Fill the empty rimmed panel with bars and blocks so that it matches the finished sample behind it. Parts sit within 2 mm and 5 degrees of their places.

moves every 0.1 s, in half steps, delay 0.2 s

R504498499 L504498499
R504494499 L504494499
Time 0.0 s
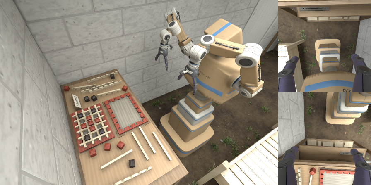C547 R551669491500600500548500412126t500426646i500574647e569595544 L583658419500600500452500588126t500575646i500426647e638592401

R502484498e484500497 L504486501e501488504
R502472500e474494496 L504474501e503474503
R504464501e476484497 L502464498e503462503
R504454499e483472494 L504454499e505456505
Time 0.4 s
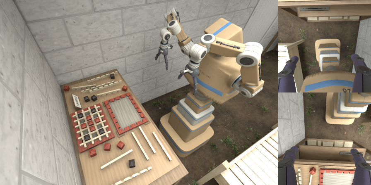C547 R551666491500600500548500412126t500426646i500574647e567595544 L583656419501600500452500588126t500575646i500426647e639590402

R504446499e495462493 L504446499e506454511
R502444498e504456493 L504444499e505454513
R504452499e503456495 L502452498e502458509
R502454498e501458496 L502456498e501458504
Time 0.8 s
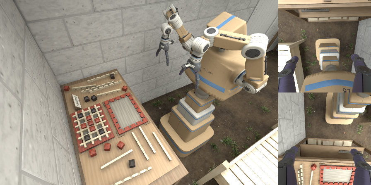C547 R551655491500600500548500412126t500426646i500574647e565587543 L583645419501600500452500588126t500575646i500426647e641579404

R502456498e499458496 L502456500e500458502
R504456499e498458498 L504456499e500458502
R504454499e500456498 L504454499e502456502
R504454501e500458498 L504456499e500458502
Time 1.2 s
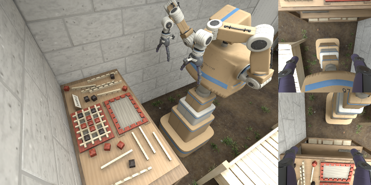C547 R551646491500600500548500412126t500426646i500574647e566577543 L583635419501600500452500588126t500575646i500426647e642570405

R502454498e500458498 L504456499e500458502
R502452498e501456496 L502454498e501458504
R504456499e499460496 L502456498e500460502
R504456499e498458498 L504456501e500458502
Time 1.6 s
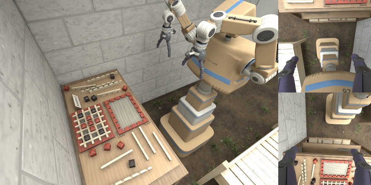C547 R551636491500600500548500412126t500426646i500574647e566568543 L583626418501600500452500588126t500575646i500426647e643560405

R502456498e498458498 L504456501e500458502
R502456498e498458498 L504456499e500458502
R504458499e498460498 L504458499e500458500
R504464499e496462499 L502464498e499460496
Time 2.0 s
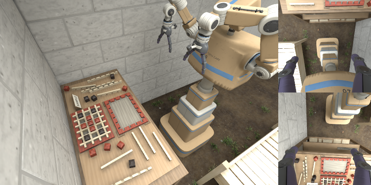C547 R551627491500600500548500412126t500426646i500574647e566559543 L583617419501600500452500588126t500575646i500426647e643551406

R504472501e494470499 L502472498e497466495
R502484500e496484499 L504484499e498480498
L504494499
R504496499
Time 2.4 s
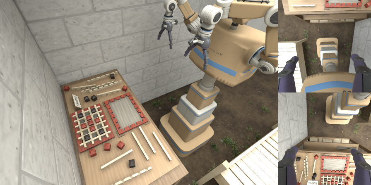C547 R551622491500600500548500412126t500426646i500574647e566552543 L583612419501600500452500588126t500575646i500426647e644543405

hold
hold
hold
B501499503
B505495511
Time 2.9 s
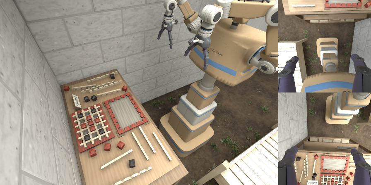C547 R551622491500600500548500412126t500426646i500574647e566552543 L583612419501600500452500588126t500575646i500426647e644543405

B510489523
B516483536
B520478548
B524474557
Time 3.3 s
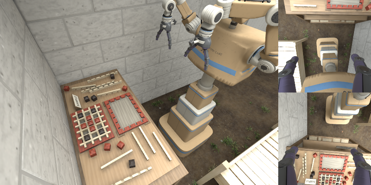C547 R545621485500600500554500416126t500426646i500574647e555552539 L581611416500600500446500584126t500575646i500426647e642543406

B529470565
B532468571
B534467575
B535466577
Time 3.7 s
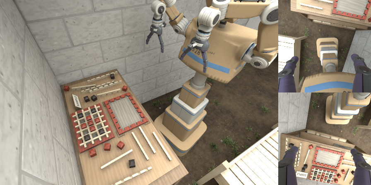C547 R527622470500600500569500427126t500426646i500574647e528552524 L576612408500600500431500573126t500575646i500426647e638543410

B534465577
B533466575
B531469570
B528472562
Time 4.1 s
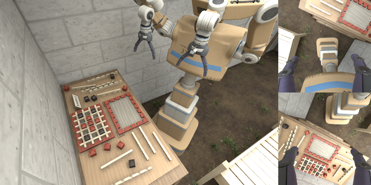C547 R510622446500600500583500445126t500426646i500574647e499552499 L572612397500600501417500555126t500575646i500426647e632543414

B523476552
B519480544
B514486532
B508491520
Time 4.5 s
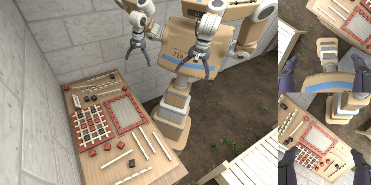C547 R501622427500600500591500459126t500426646i500574647e482552478 L570612389500600501409500541126t500575646i500426647e628543415

hold
hold
hold
hold
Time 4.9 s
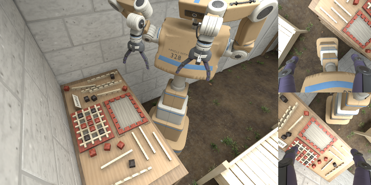C547 R501621423500600500593500463126t500426646i500574647e479552473 L571611388500600500407500537126t500575646i500426647e627543416

hold
hold
hold
hold
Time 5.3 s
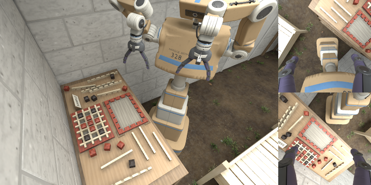C547 R500622423500600500593500462126t500426646i500574647e479552473 L570612387500600501407500537126t500575646i500426647e626543416

R498516508500502500500t500506500i500493500e493506505
R491538514t500512500i500488500e483510511
R485558521500504500500t500511500i500489500e476514517
R482570527500506500500t500509499i500490499e468524515
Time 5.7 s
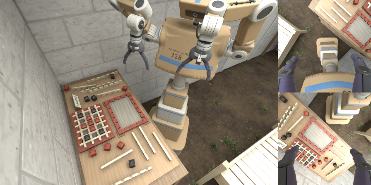C547 R499626424500600500592500462118t500432647i500567647e477553474 L571611388500600501407500537126t500575646i500426647e627543416

R477580530500506500500t500507500i500489500e459538511
R474586533498506500500t500506500i500489500
R471588537498508500500t500506500i500488500
R471582539500508502500t500506500i500489500
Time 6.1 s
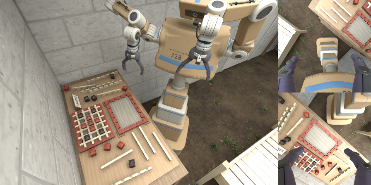C547 R494643430501600500591500458094t500443646i500554647e469561478 L571611388500600501407500537126t500575646i500426647e627543416

R469582540500508502500t500507500i500489500
R468582542500510500500t500508500i500488500
R466578544500510500500t500508500i500488500
R461576547500510502500t500508500i500488500
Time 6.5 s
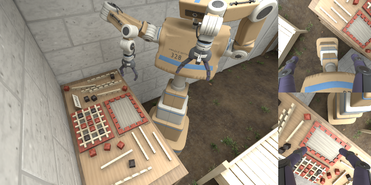C547 R487662439501600500588499452073t500451646i500540647e459574481 L571611388500600501407500537126t500575646i500426647e627543416

R458572550500510502500t500508500i500488500
R458568552500510502500t500508500i500488500e474576554
R455564556500512502500t500512500i500489500e479582567
R452562559500514502500t500512500i500494500e490582576
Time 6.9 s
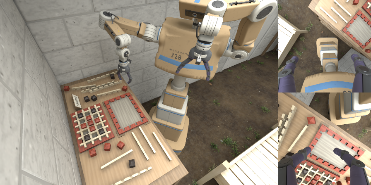C547 R477679449501600500584499445049t500461646i500526647e453589491 L571611388500600501407500537126t500575646i500426647e627543415

R450554561500514502500t500512500i500495500e498576584
R447550564500514502500t500512500e511568588
R444542568500514502500t500507498i500487496e518554584
R442538569500514502500t500504500i500499500e524538579
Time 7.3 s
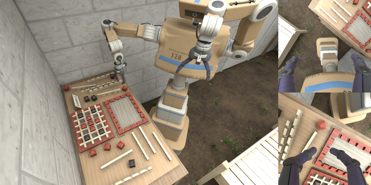C547 R466692462501600500578499437026t500476646i500519647e453606510 L571611388500600501407500537126t500575646i500426647e627543415

R437532572500516502500t500502500i500502500e525520571
R437526572502516502500e524498559
R437522572502516502500e522490548
R437516570500516502500e520488539
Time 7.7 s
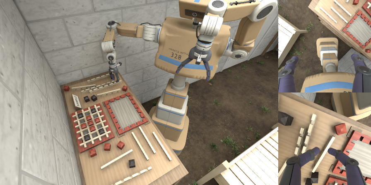C547 R453700478501600500570500428020t500481646i500517646e459611526 L571612388500600501407500537126t500575646i500426647e627543415

R435514574500516502500
R437512572500516502500
R437510574500516502500
R437508574500516502500
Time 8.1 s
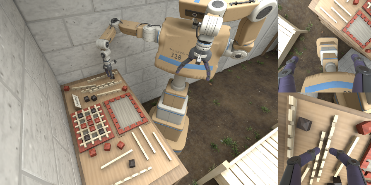C547 R438704494501600500561499421021t500481646i500518646e463609534 L571611388500600501407500537126t500575646i500426647e627543415

R439506571500516502500
R445506564502514502500
R456504552502512502500e494506489
R467502540500508502500e492508490
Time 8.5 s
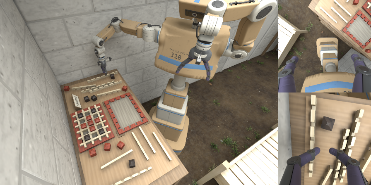C547 R425706509501600500551499414021t500481646i500518646e464608534 L571611388500600501407500537126t500575646i500426647e627543415

R483500523500506502500
hold
hold
hold
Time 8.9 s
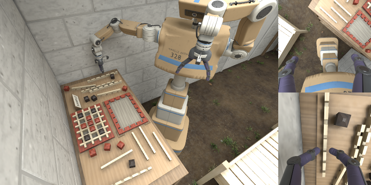C547 R420707515500600500547500412021t500481646i500518646e463609533 L571611388500600501407500537126t500575646i500426647e627543415

hold
R504496501
R506494501
hold
hold
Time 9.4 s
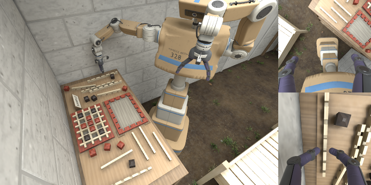C547 R420707514500600500547500412021t500481646i500518646e463609534 L571611388500600501407500537126t500575646i500426647e627543415

R504496501
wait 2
R502508498500498500500
R501524496
R499536496
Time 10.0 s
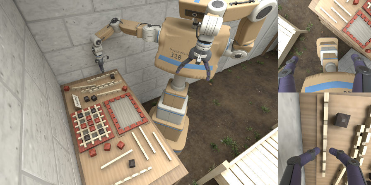C547 R420708514500600500548500412021t500481646i500518646e463609533 L571611388500600501407500537126t500575646i500426647e627543415

R500542498
R502538500500500500500
R502528500
R503516503e488496479
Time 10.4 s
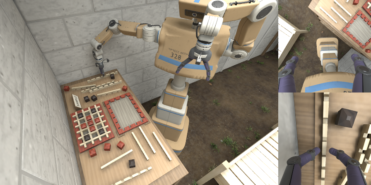C547 R420717514500600500548500412021t500481646i500518646e460611528 L571611388500600501407500537126t500575646i500426647e627543415

R504508501e492494482
hold
hold
hold
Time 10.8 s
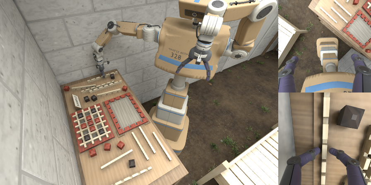C547 R420720514500600500548500412021t500481646i500518646e458610525 L571611388500600500407500537126t500575646i500426647e627543415

hold
hold
hold
R503494503
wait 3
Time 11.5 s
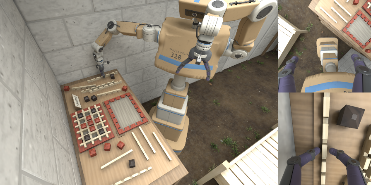C547 R420720514500600500548500412021t500481646i500518646e458610525 L571611388500600501407500537126t500575646i500426647e627543415

Rt500505500i500495500
hold
Rt500505500
Rt500505500i500495500
Rt500505500i500495500
Rt500501500i500499500
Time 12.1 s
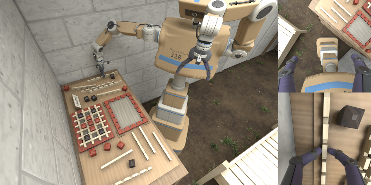C547 R420720514500600500548500412011t500486646i500514646e458610525 L571611388500600501407500537126t500575646i500426647e627543415

Rt500506497i500490496
Rt500513493i500480490
Rt500519490i500472484
Ri500473485
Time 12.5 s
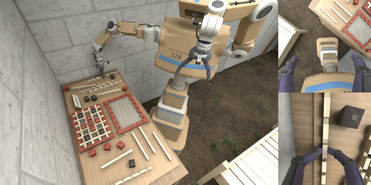C547 R420720514500600500548500412008t500488646i500512647e458610525 L571611388500600501407500537126t500575646i500426647e627543415

R502486500
R502464500
R507444497500498500500
R512428490500496500500
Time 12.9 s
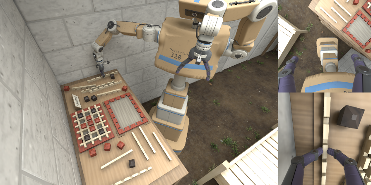C547 R420717514500600500548500412006t500489645i500512646e459609527 L571611388500600501407500537126t500575646i500426647e627543415

R522428472500488500500
R538450447500474500500
R553472428500466500500
R556488420500464498500
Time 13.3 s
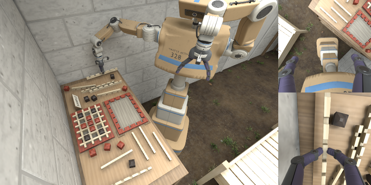C547 R423705509500600500554500416006t500489645i500512646e463606533 L571611388500600501407500537126t500575646i500426647e627543415

R554494420498464498500
R557496418498462500500
R558496421498462500500 L503498503
R559496419498462500500
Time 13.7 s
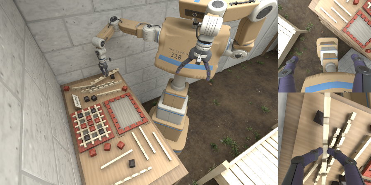C547 R434703492500600500575500433006t500489645i500512646e461606529 L571612387500600501407500537126t500575646i500426647e627543415

R556496420498464498500
R554496420498464498500
R556498420500464500500
R556498422500464500500
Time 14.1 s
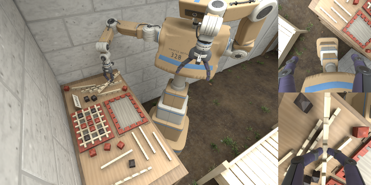C547 R446703474500600499590499457006t500489645i500512646e455608519 L571612388500600500407500537126t500575646i500426647e627543415

R556496422498464500500
R556496420498464498500
R556496422498464498500e490506414
R557496418498462500500
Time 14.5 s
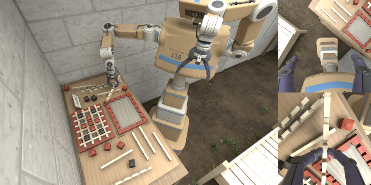C547 R457703457501600499598499483006t500489645i500512646e451611503 L571612387500600500407500537126t500575646i500426647e627543415

R554494420498464500500
R556496422498464500500
R556498420498464500500
R556502420498464500500
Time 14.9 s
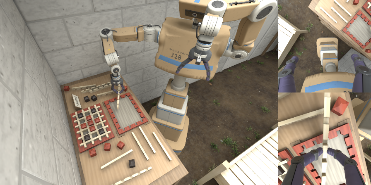C547 R468703439502600499599498510006t500489645i500512646e452612483 L571612387500600501407500537126t500575646i500426647e627543415

R556508422500464500500
R551520427500466500500
R542530442498472500500e534514428
R526538467498484500500
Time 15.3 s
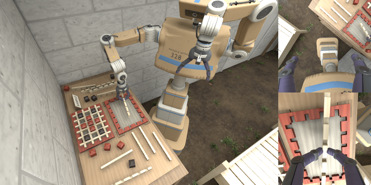C547 R480705421502600499593498537006t500489645i500512646e458615463 L571612388500600500407500537126t500575646i500426647e627543415

R514532485498492500500
R507516497
hold
hold
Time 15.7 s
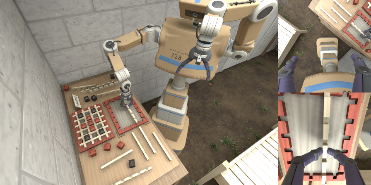C547 R484712415503600499588498547006t500489645i500512646e461618457 L571612388500600500407500537126t500575646i500426647e627543416

hold
R502498500
R500502502
R499506504502500502500
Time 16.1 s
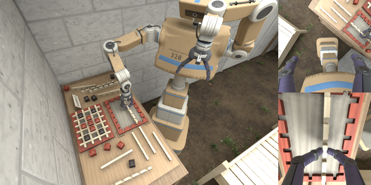C547 R484712415503600499588498547006t500489645i500512646e461618457 L571612388500600501407500537126t500575646i500426647e627543416

R499508504
R502508502
R502504502498500500500
R501500504
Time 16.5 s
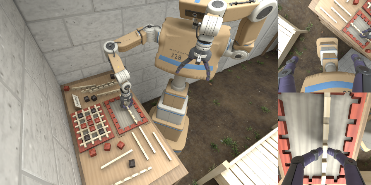C547 R484715415502600500588498547006t500489645i500512646e461619457 L571612388500600501407500537126t500575646i500426647e627543416

R501500504
R501500504
R502500502502500500500
R504502501
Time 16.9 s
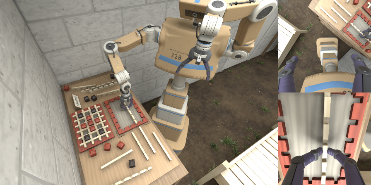C547 R483716415503600499588498547006t500489645i500512646e461619458 L571611388500600501407500537126t500575646i500426647e627543416

R504506501503500503500
R504508501
R502506498
R502502500
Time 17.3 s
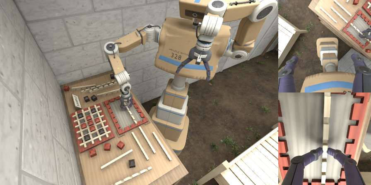C547 R483717415502600501588498547006t500489645i500512646e462620456 L571612388500600501407500537126t500575646i500426647e627543416

hold
hold
Rt500515493i500476488
Rt500506498i500490496
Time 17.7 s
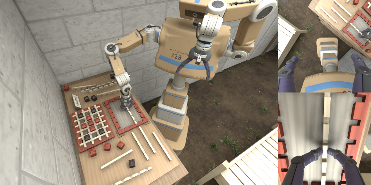C547 R483718415502600501589498546006t500489645i500512646e462621456 L571612388500600501407500537126t500575646i500426647e627543416

Rt500499500i500501500
Rt500497500i500503500
Rt500496500i500504500
hold
Rt500497500
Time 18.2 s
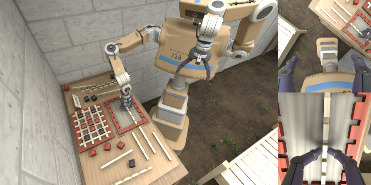C547 R483718415502600501589498546011t500486646i500514646e462621456 L571612388500600501407500537126t500575646i500426647e627543416

Rt500498500i500502500
Rt500498500i500502500
Rt500498500
R502494500
R502478500
R503458505502502500500
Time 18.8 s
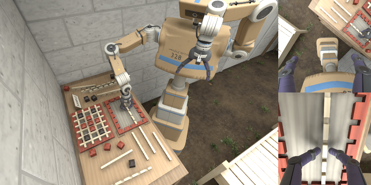C547 R483718415501600501589498547019t500482646i500518646e462621456 L571612388500600501407500537126t500575646i500426647e627543416

R495448521502512500500
R487446540500522500500
R482458553500530500500e470468551
R480470561500536502500e475472550
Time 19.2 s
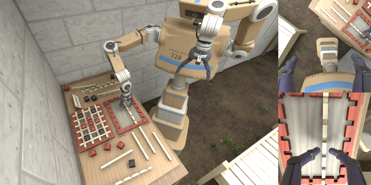C547 R482710418501600501591498541020t500481646i500518646e459616461 L571612387500600501407500537126t500575646i500426647e627543416

R480482563502538500500e478486555
R480488565502538500500e478494565
R480494565500538500500e482498566
R480496565500536500500e486498564
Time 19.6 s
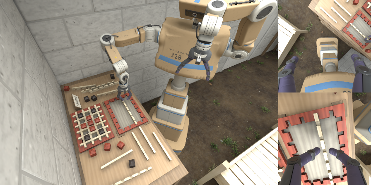C547 R478704431501600501599499516020t500481646i500518646e453612474 L571611388500600501407500537126t500575646i500426647e627543415

R480496565500538500500
R480498563500538500500
R480498565502536500500
R480496565502536502500
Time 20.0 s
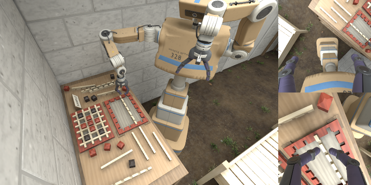C547 R473704445501600500599499487020t500481646i500518646e451611489 L571611388500600501407500537126t500575646i500426647e627543416

R478496565502538502500
R480498565500538500500
R480498565500538500500
R480496563500536500500
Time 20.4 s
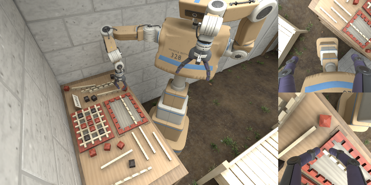C547 R468704459501600500592500460020t500481646i500518646e452610505 L571612388500600501407500537126t500575646i500426647e627543415

R478496565502538500500
R478496565502538502500
R480498563500536502500
R480500565500536500500
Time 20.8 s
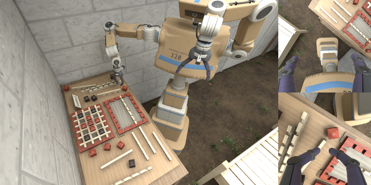C547 R463704473501600500577500436020t500481646i500518646e456609520 L571612388500600501407500537126t500575646i500426647e627543415

R480502561500536500500
R481504557502534500500
R485506548502526502500
R490510537500520502500
